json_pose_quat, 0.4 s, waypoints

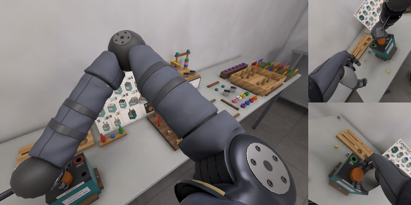R 444 -5 173, 0 1 -100, 99 -16 0, 26, tips 14 18 124, 15 73 125, 6 45 63, -10 43 56, -22 42 51. L 420 201 292, 0 0 -100, -76 65 0, 28, tips 15 -17 124, 15 -77 125, 7 -44 74, -10 -40 66, -21 -39 59. Base. Head -49 39. Camera 107 -64 629, 51 -58 -63, -75 -66 0
{"right": {"position": [0.444, -0.005, 0.173], "rotation": [0.003, -0.762, -0.648, -0.001], "gripper": 0.026, "thumb": [0.014, 0.018, 0.124], "index": [0.015, 0.073, 0.125], "middle": [0.006, 0.045, 0.063], "ring": [-0.010, 0.043, 0.056], "little": [-0.022, 0.042, 0.051]}, "left": {"position": [0.420, 0.201, 0.292], "rotation": [0.001, 0.419, -0.908, 0.000], "gripper": 0.028, "thumb": [0.015, -0.017, 0.124], "index": [0.015, -0.077, 0.125], "middle": [0.007, -0.044, 0.074], "ring": [-0.010, -0.040, 0.066], "little": [-0.021, -0.039, 0.059]}, "base": [0.000, 0.000, 0.000], "head": [-0.849, 0.680]}

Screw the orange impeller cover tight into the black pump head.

{"right": {"position": [0.444, -0.006, 0.173], "rotation": [0.000, -0.839, -0.544, -0.002], "gripper": 0.011, "thumb": [0.015, 0.031, 0.122], "index": [0.016, 0.061, 0.122], "middle": [0.006, 0.045, 0.062], "ring": [-0.011, 0.042, 0.056]}, "left": {"position": [0.420, 0.200, 0.292], "middle": [0.007, -0.044, 0.073]}}
